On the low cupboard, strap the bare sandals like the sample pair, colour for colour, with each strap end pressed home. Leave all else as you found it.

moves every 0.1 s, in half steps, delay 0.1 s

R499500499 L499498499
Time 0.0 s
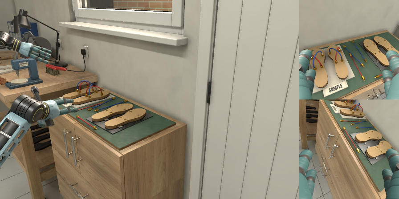C522 R408600468502547588590461519112t519434631i519566631m481566631r481434631e365619374 L361572586586544527532497405112t519566631i519434631m481434631r481566631e246582575

B501497500
B504491501
B508482502
B512472503
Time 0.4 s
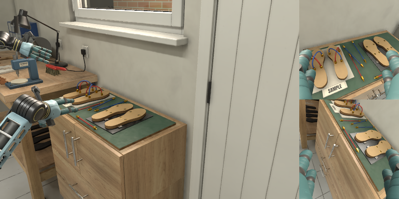C522 R410600467502547588590461519112t519434631i519566631m481566631r481434631e366619374 L362571585586544527532496405112t519566631i519434631m481434631r481566631e248583574

B515464503
B518457504
B521450504
B523445505
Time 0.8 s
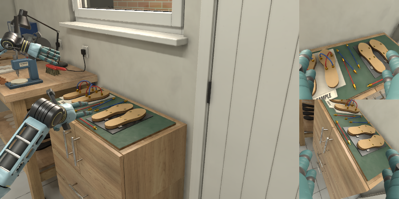C522 R426600459501547588590461520112t519434631i519566631m481566631r481434631e381619366 L378571576585544528533497406112t519566631i519434631m481434631r481566631e261583566

B525442506
B526439506
B526438506
B526438506
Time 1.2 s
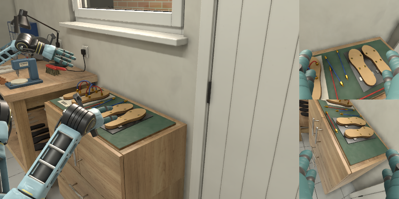C522 R451600448499547588590461522112t519434631i519566631m481566631r481434631e407619355 L401572564585544530535497406112t519566631i519434631m481434631r481566631e283583552

B525440505
B524443505
B522447505
B520452505
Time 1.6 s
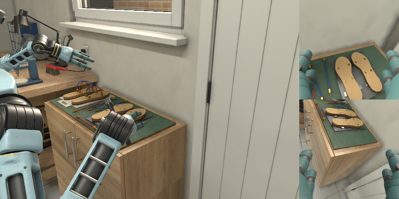C522 R477600437497547588589461523112t519434631i519566631m481566631r481434631e434619343 L424571552584544531536497407112t519566631i519434631m481434631r481566631e307583538

L494500500 B517459504
B514467503
B511476502
B507485501
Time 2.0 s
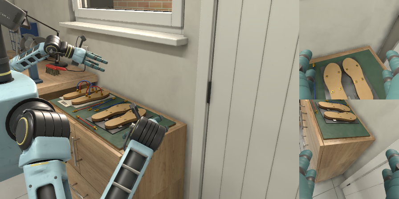C522 R493600430496547588589461524112t519434631i519566631m481566631r481434631e453619335 L439571544584544532537497407112t519566631i519434631m481434631r481566631e323582528

B503493501
hold
hold
hold
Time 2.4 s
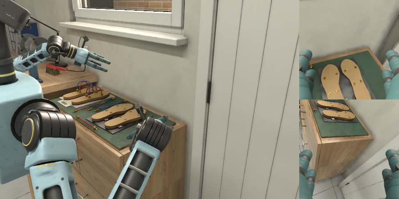C522 R495600429496547588589461524112t519434631i519566631m481566631r481434631e457619333 L441571544584544532538497407112t519566631i519434631m481434631r481566631e327582526

hold
hold
hold
hold
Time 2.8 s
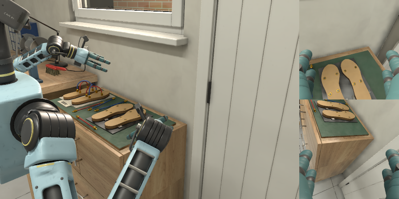C522 R495600429496547588589461524112t519434631i519566631m481566631r481434631e457619333 L441572544584544532538497407112t519566631i519434631m481434631r481566631e327582526

hold
Re500520521
Re497540546
Re496554568
R497508497e486550565 Lt500492500i500509500m500509500r500491500
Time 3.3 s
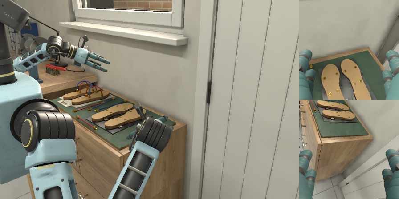C522 R495600429496547588589461524112t519434631i519566631m481566631r481434631e457622336 L441572544584544532538497407112t519566631i519434631m481434631r481566631e327583526

R490534494e457538537 L497500500t500488500i500512500m500512500r500488500
R482566487 L496502499t500489500i500512500m500512500r500488500
R475592480 L496500499t500489500i500511500m500511500r500489500
R472604478 Lt500489500i500511500m500511500r500489500
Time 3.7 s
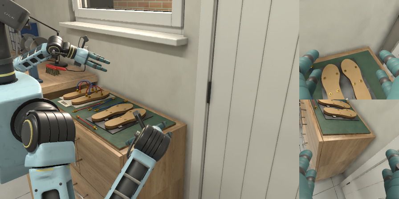C522 R494607428496546589589461524112t519434631i519566631m481566631r481434631e451629343 L441572544584544532538497407092t519554631i519446631m481446631r481554631e327582526

R472606478 Lt500489500i500511500m500511500r500489500
R473602479 Lt500489500i500511500m500511500r500489500
R478592480e426476475 Lt500489500i500511500m500511500r500489500
R481574486496500502500e459458447 Lt500489500i500511500m500511500r500489500
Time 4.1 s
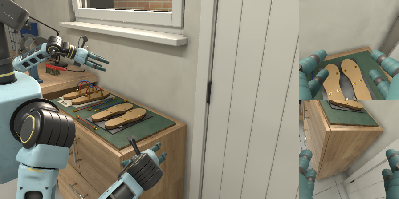C522 R489625425496546589589461524112t519434631i519566631m481566631r481434631e431630343 L441572544584544532538497407066t519540631i519458631m481458631r481542631e326582526

R487546491e486462450 Lt500488500i500511500m500511500r500489500
Re499476467 Lt500488500i500512500m500512500r500488500
Lt500487500i500512500m500512500r500488500
Lt500488500i500513500m500513500r500487500
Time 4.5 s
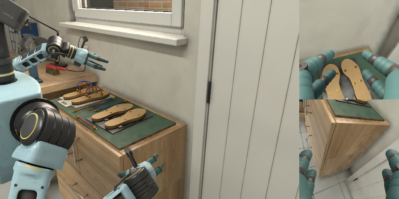C522 R487633423496548588589462525112t519434631i519566631m481566631r481434631e426625336 L441572544584544532538497407038t519525632i519471632m481471632r481529632e326582526

Lt500494499i500512499m500512499r500488499
Lt500496499i500506499m500506499r500494499
Lt500497499i500503499m500503499r500497499
Lt500489496i500515494m500515494r500485494
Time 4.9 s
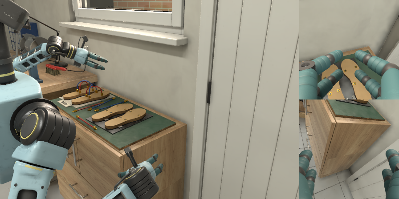C522 R487633423496548588589462525112t519434631i519566631m481566631r481434631e427624335 L441572544584544532538497407017t519516631i519483631m481483631r481517631e326582526

L498498496t500499500i500503499m500503499r500497499
Lt500490496i500518493m500518493r500482493
Lt500505502i500495503m500495503r500505503
hold
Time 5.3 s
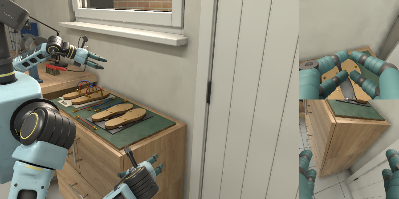C522 R487632423496548588589462525112t519434631i519566631m481566631r481434631e427624335 L441572544584544532538497407000t519508628i519494627m481494627r481506627e326582526

hold
L498498496499500499500
L502498489491502495500
L510496474477504487500
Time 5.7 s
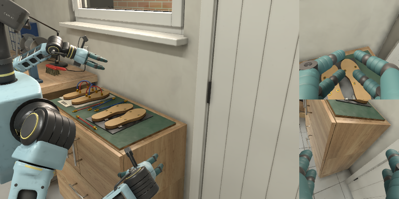C522 R487632423496548588589462525112t519434631i519566631m481566631r481434631e427624335 L441572543584544532538496407013t519515631i519486631m481486631r481514631e326582526

L520490456458508478500e503510500
L527482436432512469500e501514499
L529466422408516459500e503518497
L529446413381518451500e504526496
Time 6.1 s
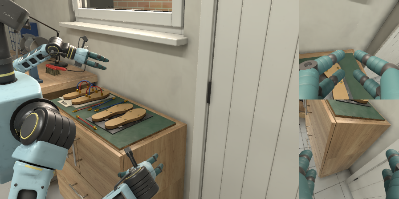C522 R487632423496548588589462525112t519434631i519566631m481566631r481434631e427624335 L444570536591539517531466411013t519515631i519485631m481485631r481515631e327583526

L520420417356518445500e501534493
L507394432329520442500e501542490
L489372464307522441500e501544487
L468360509288526441500e499550483
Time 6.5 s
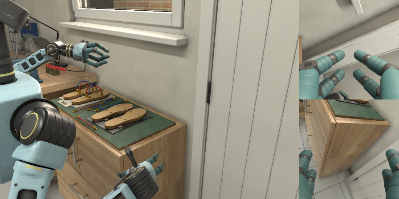C522 R487632423496548588589462525112t519434631i519566631m481566631r481434631e427624335 L448556522599507486503405468013t519515631i519485631m481485631r481515631e327588525

L450364565273528440500e497552479
L431388626260532437500e494556473
L417432678252534433500
L407492714249534427500
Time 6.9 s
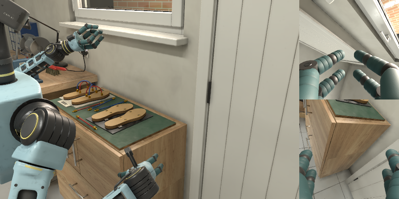C522 R487632423496548588589462525112t519434631i519566631m481566631r481434631e427624335 L439533533589455497477449583014t519515631i519485631m481485631r481515631e326595522

L402560728250530423500
L403628718254522419500e483550459
L408684686263512418500e480544456
L415722638277502420500e480538456
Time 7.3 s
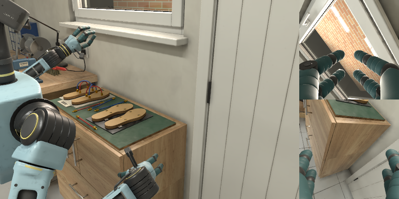C522 R487632423496548588589462525112t519434631i519566631m481566631r481434631e427624335 L423543572571458556502581559014t519515631i519485631m481485631r481515631e323603516

L422740586290492426500e479534455
L426740539306482435500e477528456
L428724497324474446500e479522457
L429700469343470457500e479516460
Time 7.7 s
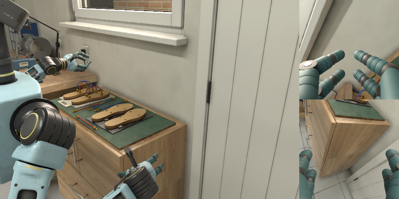C522 R487632423496548588589462525112t519434631i519566631m481566631r481434631e427624335 L410583587562515577541577451014t519515631i519485631m481485631r481515631e320610508

L433670452365468469500e480512466
L439636446387470480500e483508471
L449600449414476488500e486504480
L464564463442484494500e489502485
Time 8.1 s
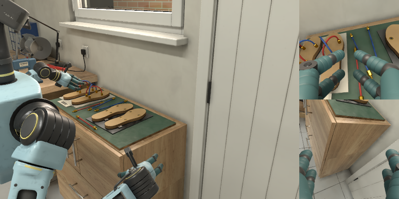C522 R487632423496548588589462525112t519434631i519566631m481566631r481434631e427624335 L399612579557557559562516424014t519515631i519485631m481485631r481515631e316613501

L480534477467490498500
L491514489
L497504495
hold
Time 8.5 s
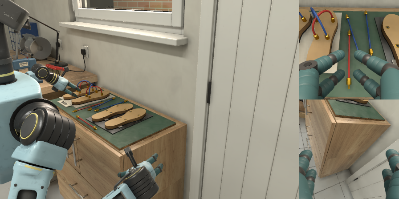C522 R487632423496548588589462525112t519434631i519566631m481566631r481434631e427624335 L395618575555567550567500426014t519515631i519485631m481485631r481515631e315613499

hold
L521500513489502512500
L537502528480502522500
L542502534472502531500
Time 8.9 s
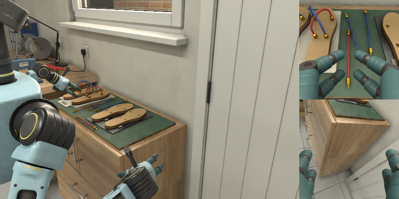C522 R487632423496548588589462525112t519434631i519566631m481566631r481434631e427624335 L397619576553570547567500425014t519515631i519485631m481485631r481515631e315612501

L534504530470500534500
L517508517470500537500
L499512504470498537500
L480522493470498537500
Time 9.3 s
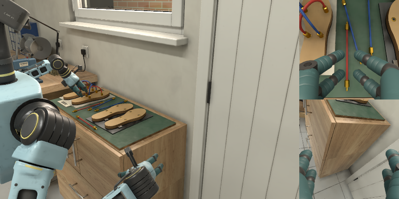C522 R487632423496548588589462525112t519434631i519566631m481566631r481434631e427624335 L402621580538586533566500425014t519515631i519485631m481485631r481515631e320594518

L471534485470498534500
L473544479476500527500
L480546480484500518500
L488534487491500510500
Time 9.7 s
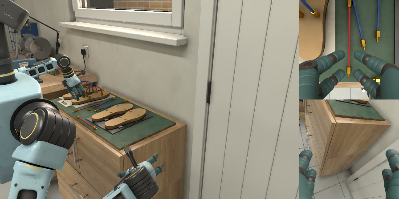C522 R487632423496548588589462525112t519434631i519566631m481566631r481434631e427624335 L398627578521596519567500425014t519515631i519485631m481485631r481515631e325588524

L494518492496500504500
hold
hold
hold
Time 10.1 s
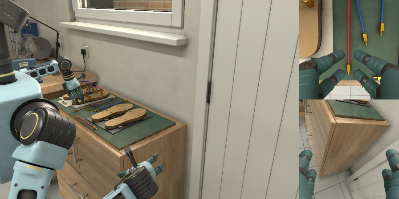C522 R487632423496548588589462525112t519434631i519566631m481566631r481434631e427624335 L397631577518597516567500425014t519515631i519485631m481485631r481515631e326589524

L503520505491500510500
L511540512480500522500
L516556515475500528500
L518556510478500528500
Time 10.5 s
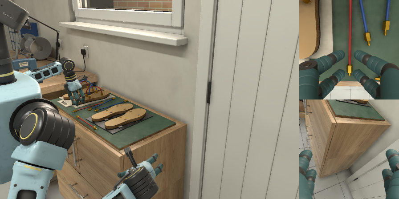C522 R487632423496548588589462525112t519434631i519566631m481566631r481434631e427624335 L397635578511599509567499426014t519515631i519485631m481485631r481515631e331593525

L512548505486500519500
L506536500
L500522497
hold
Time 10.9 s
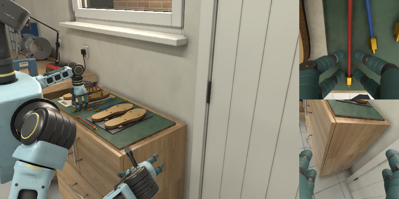C522 R487632423496548588589462525112t519434631i519566631m481566631r481434631e427624335 L399643579501600500567500426014t519515631i519485631m481485631r481515631e343598528

hold
hold
Lt500496500i500505500m500505500r500495500
L500502500500500500500
Lt500496500i500505500r500494500
